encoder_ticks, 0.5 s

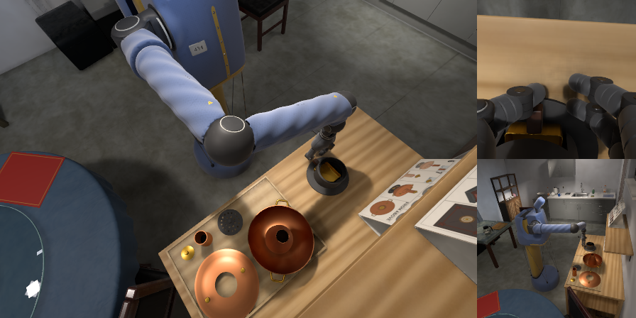R joints 97 4 -111 94 -69 6 91, 696 160 31, -1 1 -100, 3 100 1, 24, tips 0 -24 177, 15 23 178, -15 23 178. Torso joints 698. Base. Camera 869 -348 978, -37 20 -91, 61 79 -8
3149,2094,790,3116,1260,2114,3086,24,0,-24,177,15,23,178,-15,23,178,698,0,0,2048

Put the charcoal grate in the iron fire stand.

3156,2101,796,3126,1255,2118,3088,24,0,-24,177,15,23,178,-15,22,178,699,0,0,2048
